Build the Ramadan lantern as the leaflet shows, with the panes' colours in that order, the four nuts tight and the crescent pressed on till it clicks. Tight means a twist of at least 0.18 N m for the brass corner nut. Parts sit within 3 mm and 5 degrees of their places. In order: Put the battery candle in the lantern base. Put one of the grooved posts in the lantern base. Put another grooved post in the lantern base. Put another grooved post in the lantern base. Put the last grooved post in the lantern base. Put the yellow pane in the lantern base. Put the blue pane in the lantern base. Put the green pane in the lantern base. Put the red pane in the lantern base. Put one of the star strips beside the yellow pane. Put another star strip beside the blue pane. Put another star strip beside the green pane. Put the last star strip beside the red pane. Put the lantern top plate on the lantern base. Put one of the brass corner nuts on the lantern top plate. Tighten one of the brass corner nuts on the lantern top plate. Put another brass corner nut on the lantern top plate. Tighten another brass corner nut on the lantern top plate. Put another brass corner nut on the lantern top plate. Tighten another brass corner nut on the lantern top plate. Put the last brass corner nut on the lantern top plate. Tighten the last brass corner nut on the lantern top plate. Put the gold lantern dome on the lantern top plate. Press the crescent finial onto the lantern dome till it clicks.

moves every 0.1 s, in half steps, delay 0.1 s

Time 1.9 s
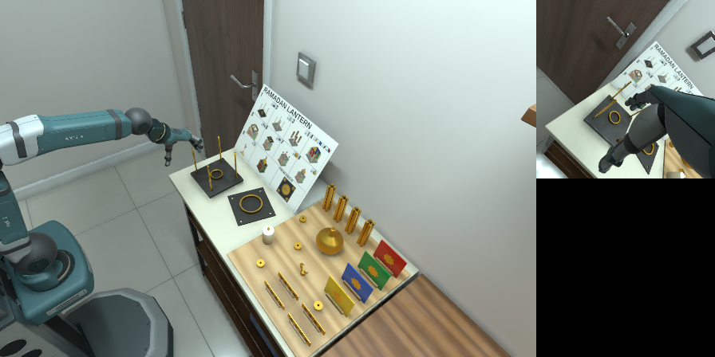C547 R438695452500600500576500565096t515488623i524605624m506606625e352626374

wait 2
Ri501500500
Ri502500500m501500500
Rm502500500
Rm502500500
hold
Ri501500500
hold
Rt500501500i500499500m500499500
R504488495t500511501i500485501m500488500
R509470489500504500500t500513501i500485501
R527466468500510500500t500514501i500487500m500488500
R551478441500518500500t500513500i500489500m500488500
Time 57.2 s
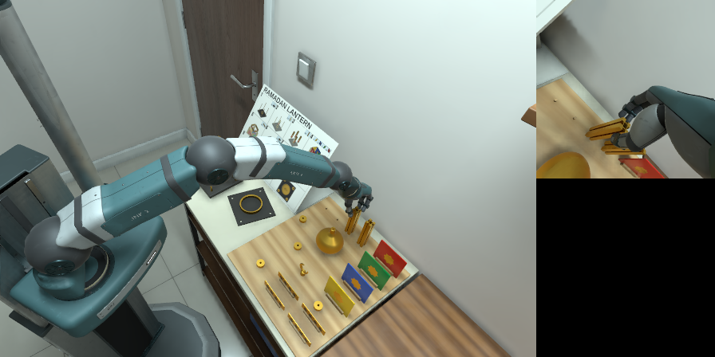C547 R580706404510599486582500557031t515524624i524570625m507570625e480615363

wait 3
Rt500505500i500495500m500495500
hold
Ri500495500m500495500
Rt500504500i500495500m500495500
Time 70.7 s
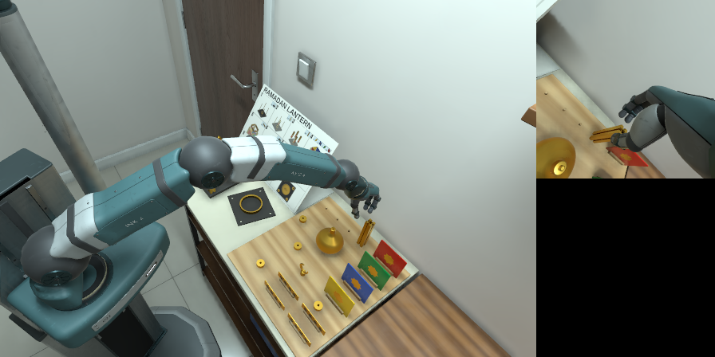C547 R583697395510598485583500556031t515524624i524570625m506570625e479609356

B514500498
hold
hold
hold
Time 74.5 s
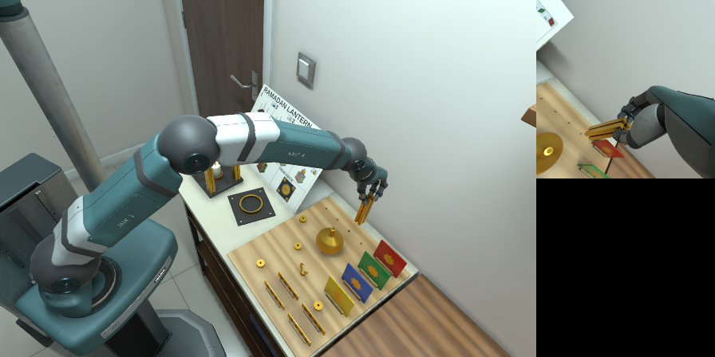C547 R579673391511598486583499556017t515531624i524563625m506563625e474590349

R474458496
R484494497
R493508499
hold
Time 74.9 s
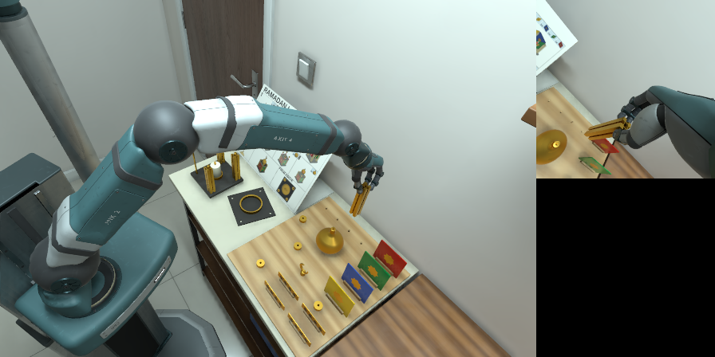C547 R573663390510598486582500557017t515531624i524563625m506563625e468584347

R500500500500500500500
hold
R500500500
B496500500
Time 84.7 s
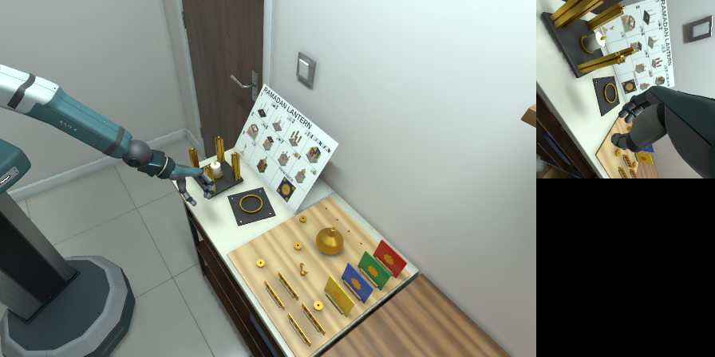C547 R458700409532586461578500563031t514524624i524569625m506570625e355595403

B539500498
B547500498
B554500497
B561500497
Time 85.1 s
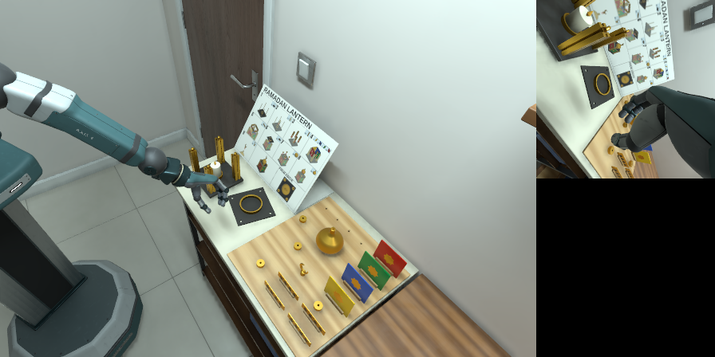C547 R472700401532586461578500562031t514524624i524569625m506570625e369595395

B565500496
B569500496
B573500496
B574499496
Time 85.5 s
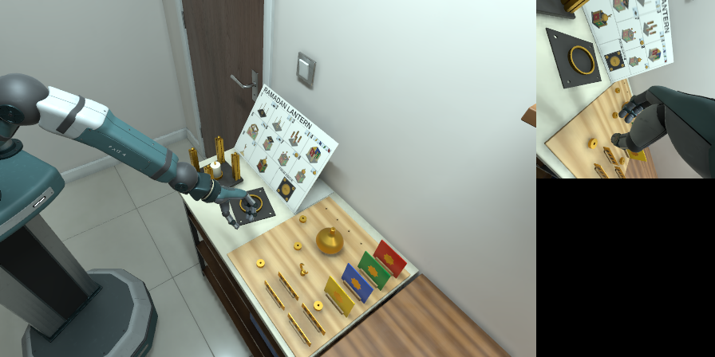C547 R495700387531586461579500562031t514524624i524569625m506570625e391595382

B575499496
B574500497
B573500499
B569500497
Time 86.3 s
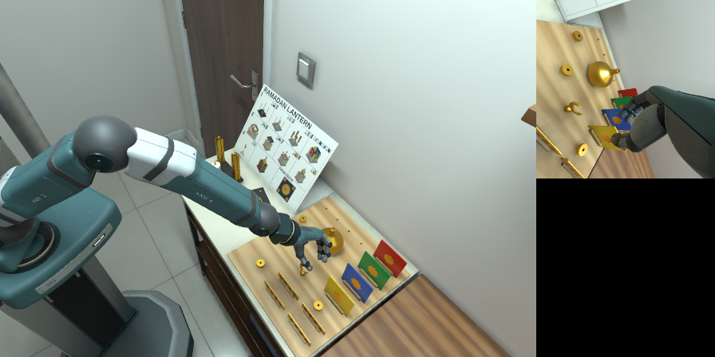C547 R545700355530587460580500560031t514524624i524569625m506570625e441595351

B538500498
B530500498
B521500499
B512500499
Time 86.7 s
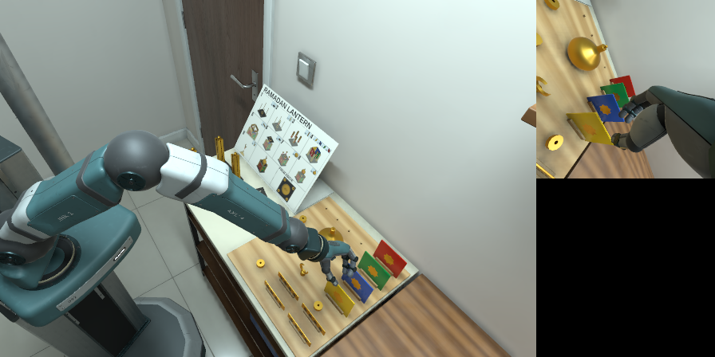C547 R559701345530587460580500560031t514524624i524569625m506570625e455595343

hold
hold
hold
hold
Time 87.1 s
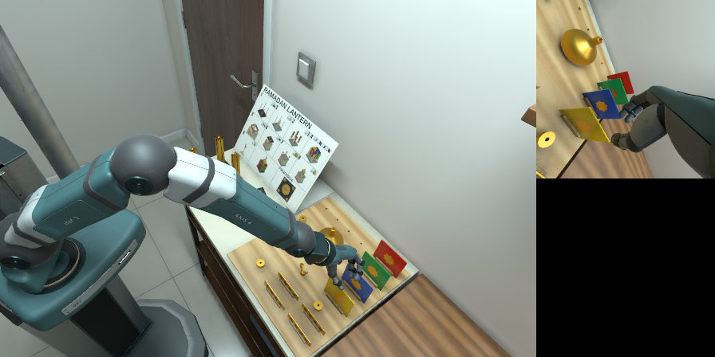C547 R561700343530586460580500559031t514524624i524569625m506570625e458595341

hold
R500516487500502500500t501504500i500497500m500495500
R500536479500504500500
R501552480t501504500i500497500m500495500
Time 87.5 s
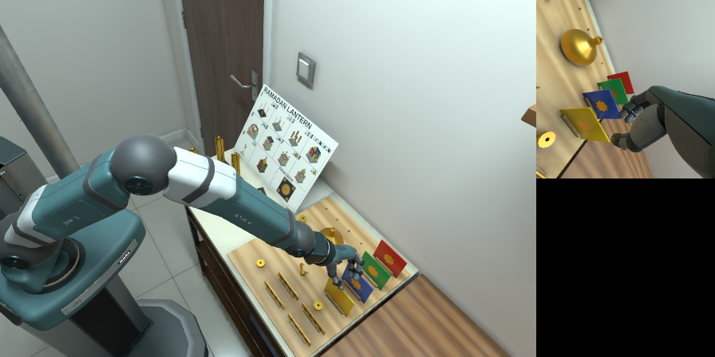C547 R561701342530586460581500559029t515525624i524569625m506569625e458596341

R501556490t500504500i500497500m500496500
R500548497i500497500
R498536499t500503500i500497500
R498518499t500501500i500500501m500499500
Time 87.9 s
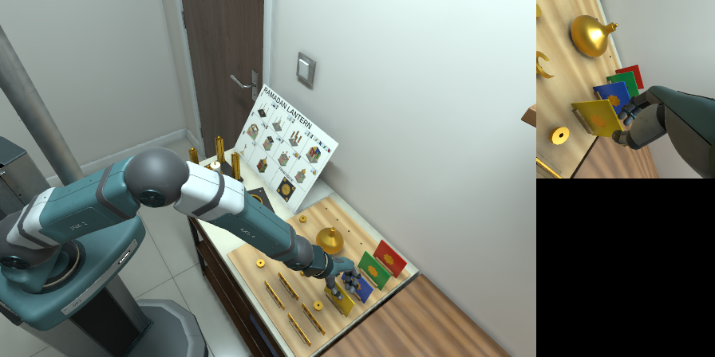C547 R561712340529586459581500558019t515530624i524565625m506563625e462602340

R500506500t500506499i499498500m500496499
Rt500501500i500499500m500498500
Rt500507499i500496499m500497499
Rt500498500i500499500m500502500
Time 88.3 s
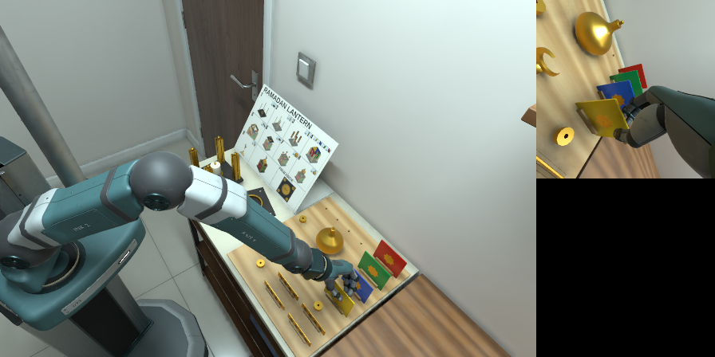C547 R561714340529586459581500558013t515534624i523563625m506560625e463604340

hold
Rt500496501
R500500497
hold
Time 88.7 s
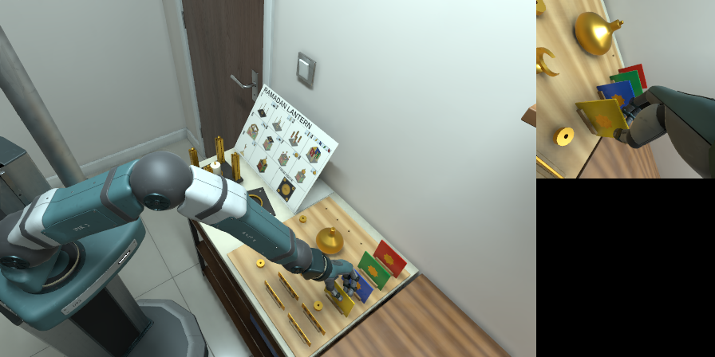C547 R561714340529586459581500558015t515532624i523562625m506562625e463604340

R501500498
hold
hold
Rt500505500i500496500m500496500
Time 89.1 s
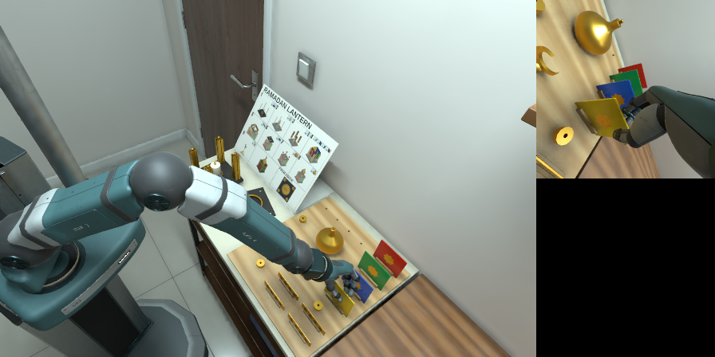C547 R561714340529586459581500558016t515531624i523562625m506562625e463604340

hold
Rt500505500i500496500m500496500
Rt500505500i500495500m500496500
Rt500505500m500496500
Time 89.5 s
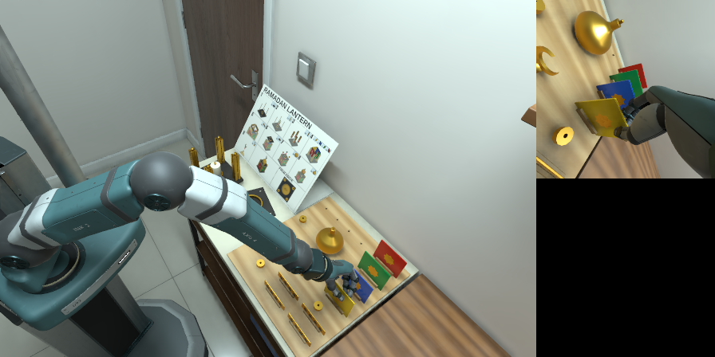C547 R561714340529586459581500558007t515536624i523558625m506558625e463604340

Rt500505500i500495500m500496500
Ri500495500m500496500
Rt500503499i500499500m500500499
Rt500507498i499498499m500499499
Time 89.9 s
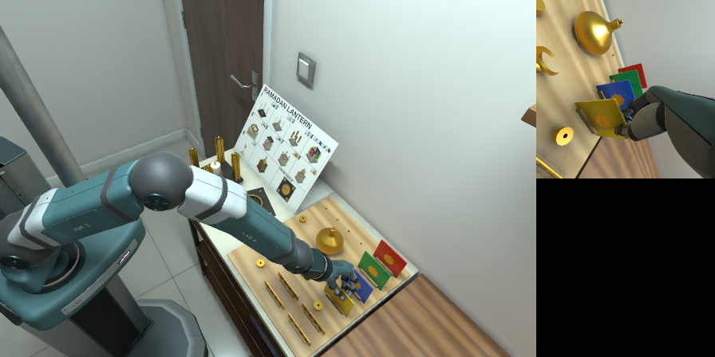C547 R561714340529586459581500558000t515539625i524554626m506554626e463604340

Rt501511496i499497498m500497498
R498490499
R498474499t501510497i499494498m500495498
R498456506500498500500
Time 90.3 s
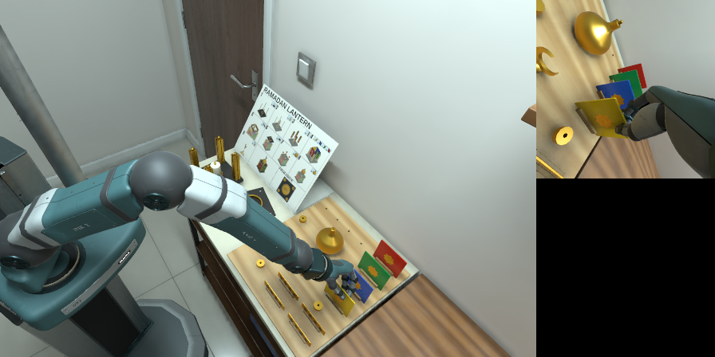C547 R561713340529586459581500558000t515541624i524555626m507555625e463603340

R494444519499496502500
R486448546497490503500
R477462578495482503500
R471474601493476505500
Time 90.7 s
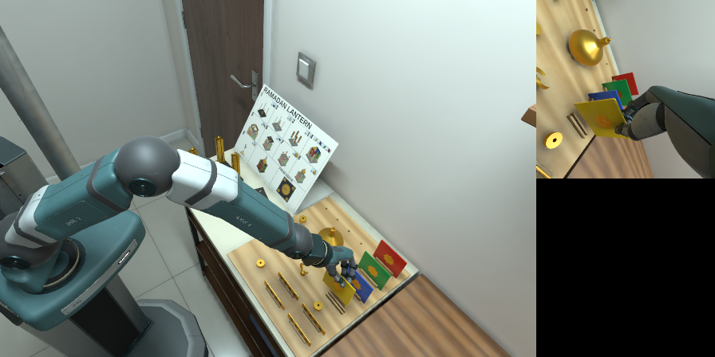C547 R560703346531586460578501562000t515541625i524554626m507555625e459597341

R467476612493474505500
R466476613493474505500
R466476613493474505500
R464476615493474505500
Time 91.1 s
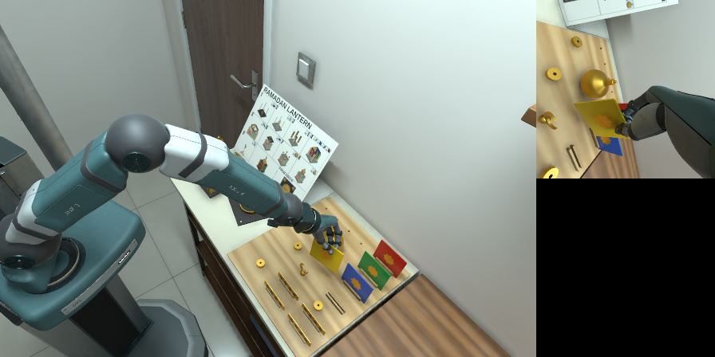C547 R553698368535585461566507575000t515541625i524554626m507555625e454592350

R463476613495474503500
R459478612495474503500
R454476608493474505500
R448476609492472503500
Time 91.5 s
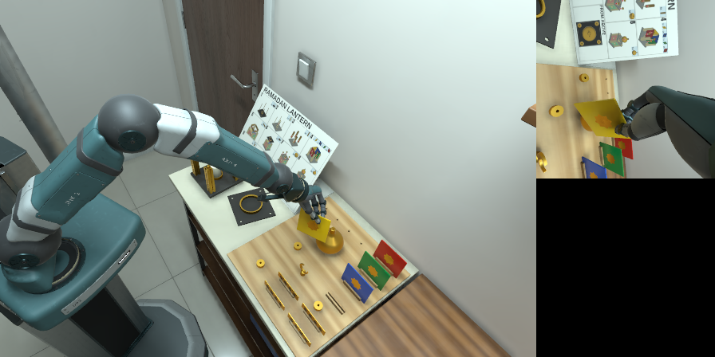C547 R546694390540584464550512585000t515541625i524554626m507555625e449589358

R445476606493472502500
R441476605493472502500
R438476602493474502500
R435476600492472503500
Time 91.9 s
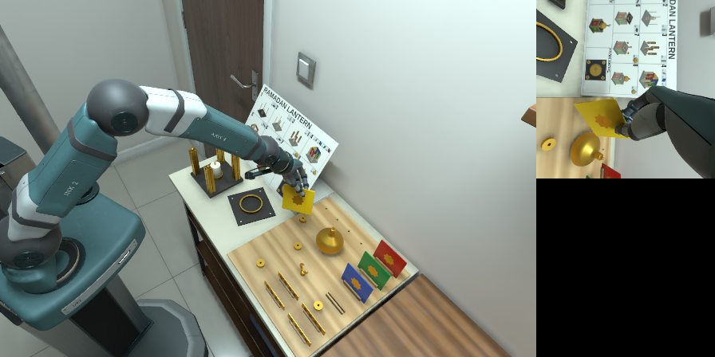C547 R535689411546583468532518593000t515541625i524554626m507555625e443586366

R430476596492472503500
R426476595493472502500
R423476592493474502500
R420476589493472502500
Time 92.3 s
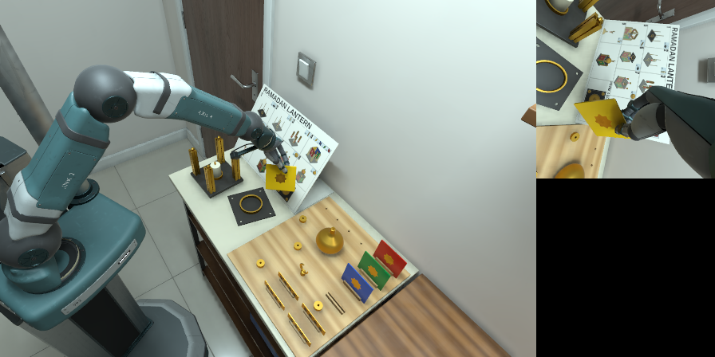C547 R521684431550582473513524596000t515541625i524554626m507555625e436583372

R417476587493472502500
R414476584493472502500t502510496
R411476579493472502500
R408476576493470499500
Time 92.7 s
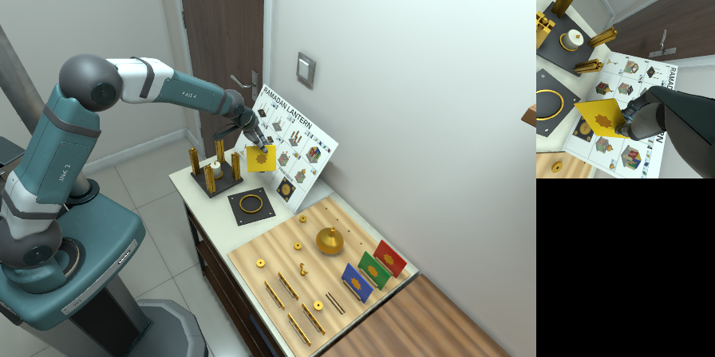C547 R505679448554581479494529596000t516541625i524554626m507555625e429581377

R405476574493470499500
R403476569493472499500
R400476564492472501500
R397476561493472499500
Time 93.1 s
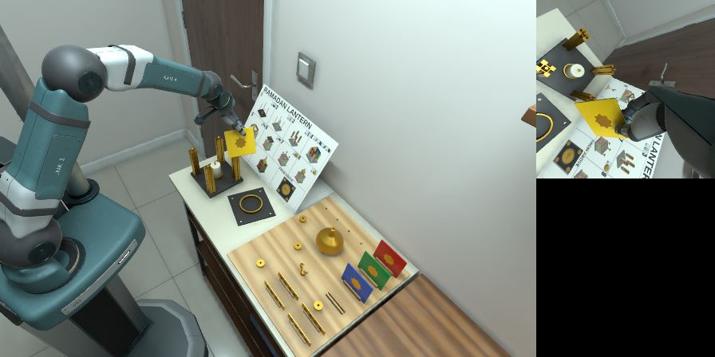C547 R486674463559580487475534591000t516541624i524554626m507554625e421579381

R397476559493472499500
R395476557493472499500
R395476557493470499500
R403494554493472499500
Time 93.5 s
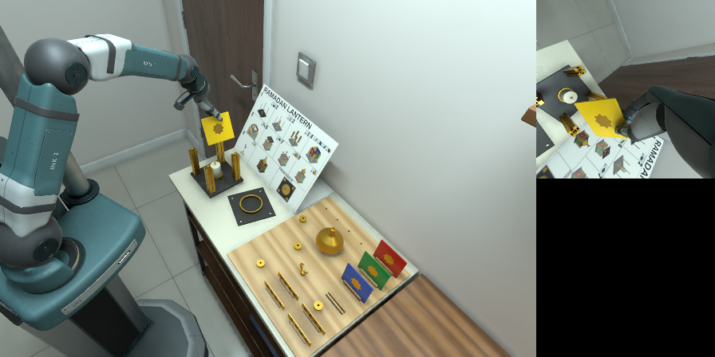C547 R466669475561579495457539582000t516541624i524554626m507554625e413578384

R415526546494476500500
R437550533496484499500
R466552518500492500500
R486540507500498500500
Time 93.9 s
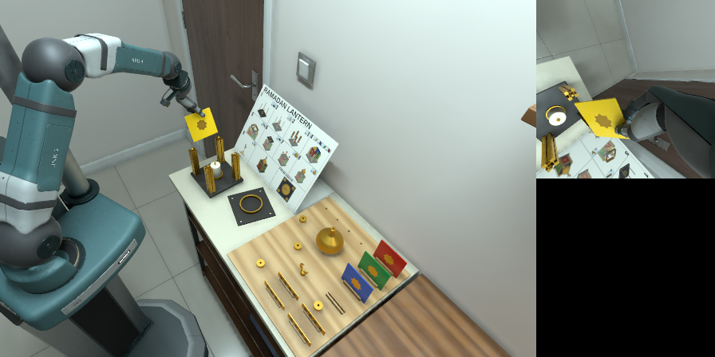C547 R451675483562579501446542573000t516541624i524554626m507554625e408580389

R494520500
hold
hold
hold
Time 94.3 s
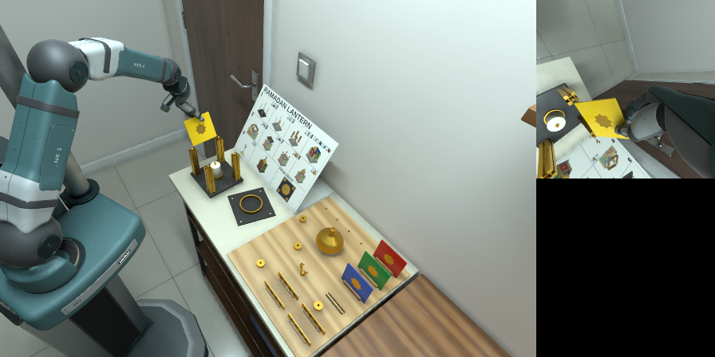C547 R450678483562579501445542573000t516541624i524554626m507554625e408582391

R497512500503496497500
R494524500505494497500
R496524499505496497500
R498514499
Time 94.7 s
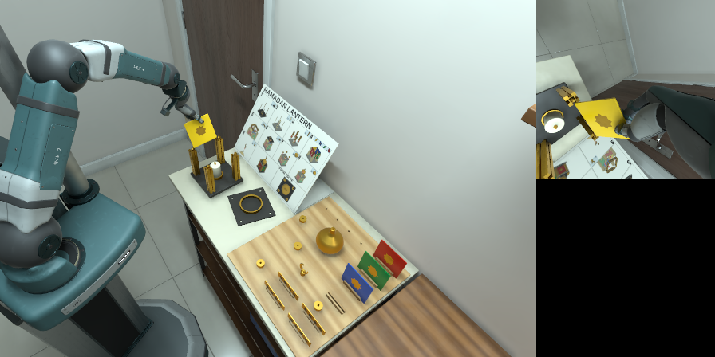C547 R449681484563577504445541572000t516541624i524554626m507554625e408582391

R497506497
R495502496
R496502499496500502500
R500506503493500502500
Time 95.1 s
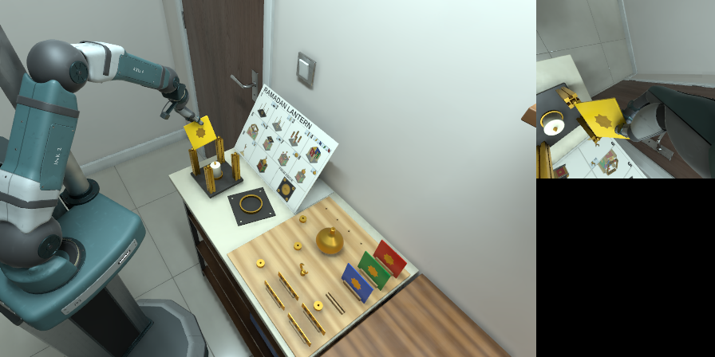C547 R449683483563577505445541572000t516541624i524554626m507554625e408582392

R503510508492500503500
R505510507489500504500
R503506505
R502502501
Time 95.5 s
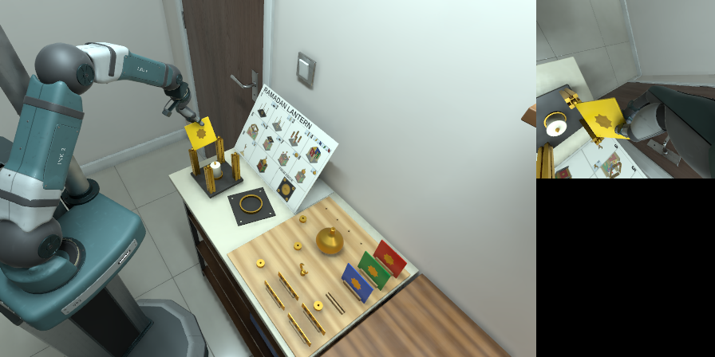C547 R449685484562579500443544569000t516541624i524554626m507554625e409585394

hold
hold
R506496490
R514492481498500499500
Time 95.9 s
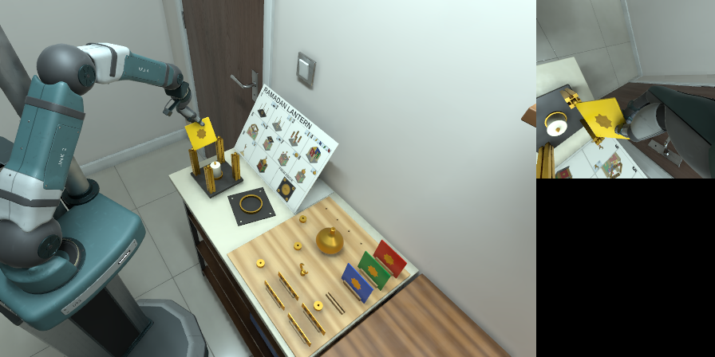C547 R450685484562579500443545569000t516541624i524554626m507554625e409586395

R521490473
R522494471497500497500
R519504474t501510497i498493497m499498499
R518516479
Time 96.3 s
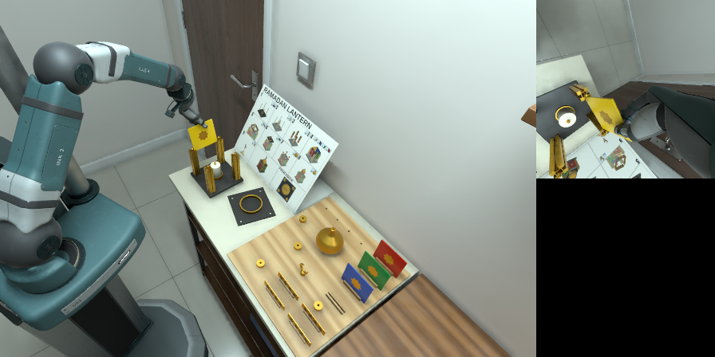C547 R453683479563578499444546569000t517540625i524555626m507553624e410583392

R512536486498500499500
R507556492497500500500m500500501
R504566498
R504568498
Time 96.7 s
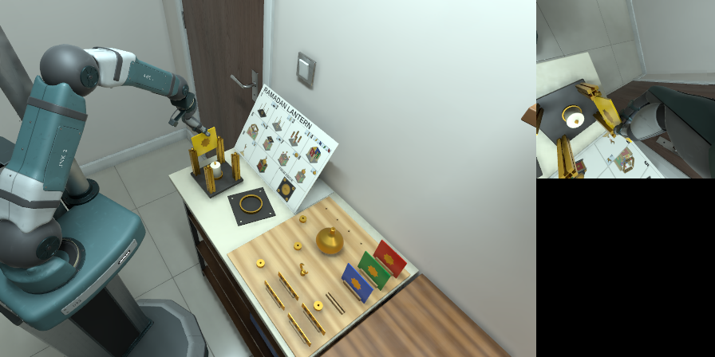C547 R455692477563578498444547569000t517539625i524556626m506553625e412585393

R503566497
R503564497
R503556497
R501544498t499512496
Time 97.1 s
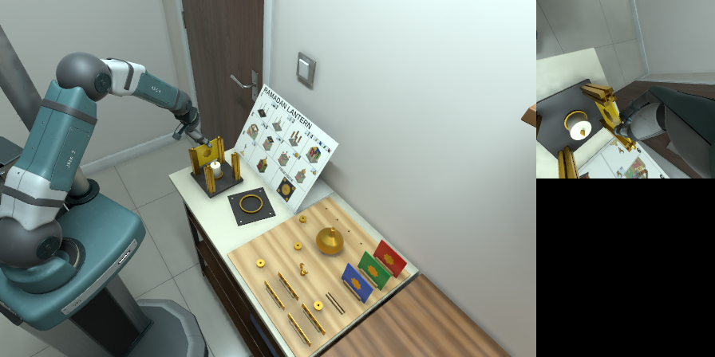C547 R455705477563578497444547569001t517538625i524555626m506553625e414591399

R501530498
R503522497
R501512496
hold
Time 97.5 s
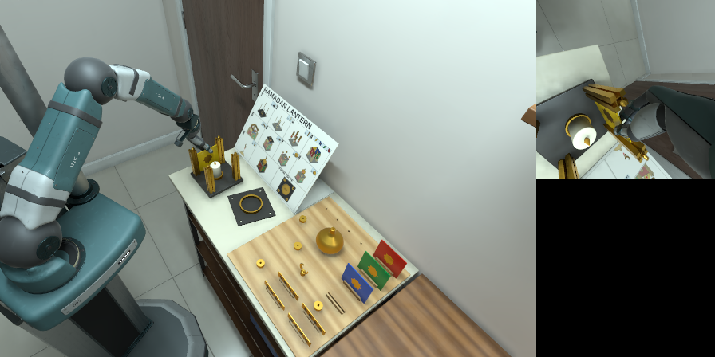C547 R455711477563578498444547569001t517539625i524555626m506553625e415595401

hold
R503498497t499509497i499494498
Rt500503499i500498499
R503496497t500499500i500501500m500501500
R503492497t500497500i500503500m500504500
R503476497t500495500i500505500m500506500
R501458498t499492499i500508499m500508500
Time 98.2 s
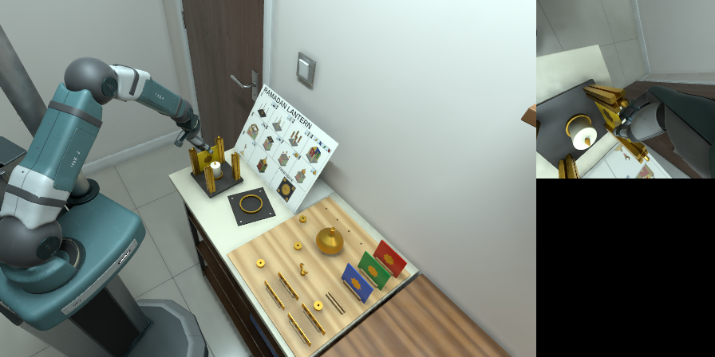C547 R455711477563578498444547568005t517536625i524558626m506554625e415595401

R501442498t499495499i500505499
R503434497500502500500t499498499i500502500
R516424490503508500500i500499500
R535422480506518502500
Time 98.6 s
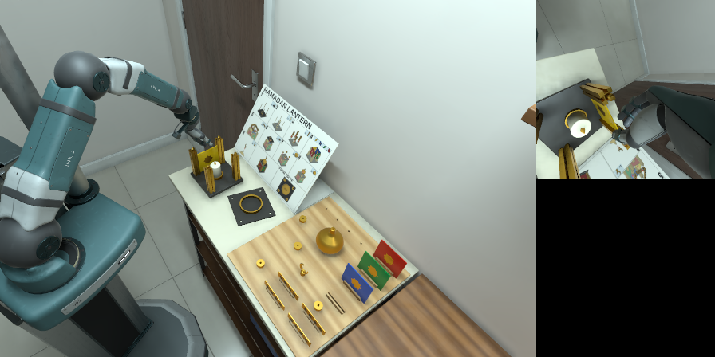C547 R455700477563578498444547569018t516530624i524564625m506562625e414590397

R564442463509530505500i500499500
R584474451510540506500
R598496445512546508500t500501500
R601504444515548507500
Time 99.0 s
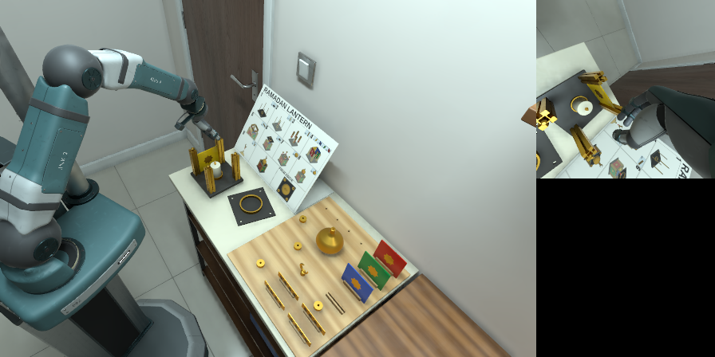C547 R466689470559580490457541581017t515531624i524562625m506562625e416584390

R601506442516548506500
R599508440516546506500
R602508440516546506500
R601508442516546506500
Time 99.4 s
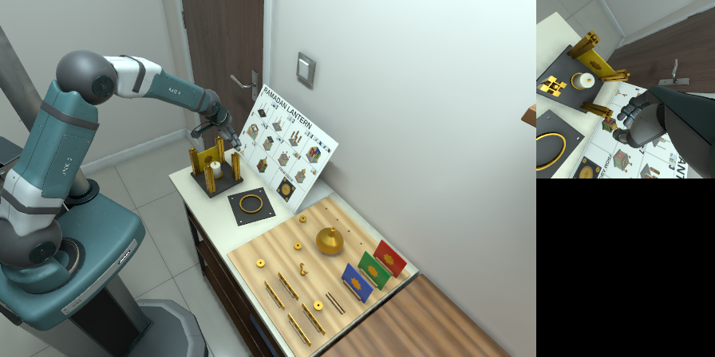C547 R486690459550585481485530594016t516532624i524562625m506562625e424584385

R599508440517544504500
R600508439517544504500
R600506439519544503500
R600508439519544503500
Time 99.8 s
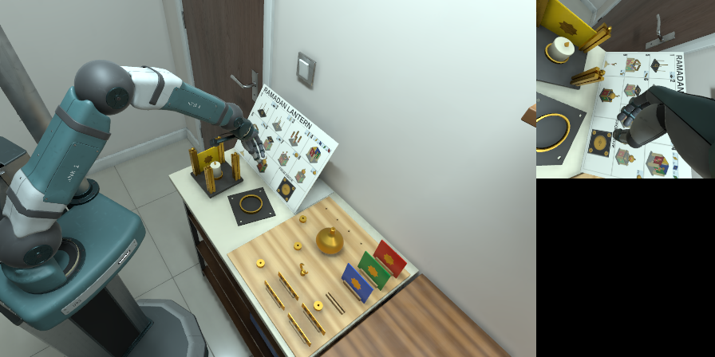C547 R506692447539589477515519597016t516532624i524562625m506562625e433587381

R600506439519542503500
R599508437519540503500
R594510441517538502500
R584516446517534502500
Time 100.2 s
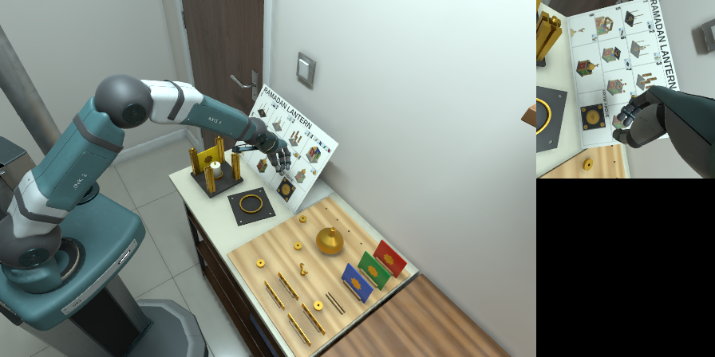C547 R525694435530593478544507590016t516532624i524562625m506562625e442591376

R558524463513524500500
R531532479507512498500
R509524492
hold
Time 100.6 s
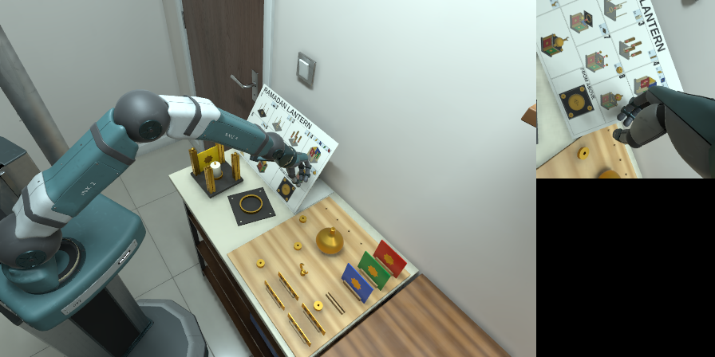C547 R538699428525595482559500581016t516532624i524562625m506562625e449597374

R500500497500500500500
hold
R500500500 B501500499
B505500490
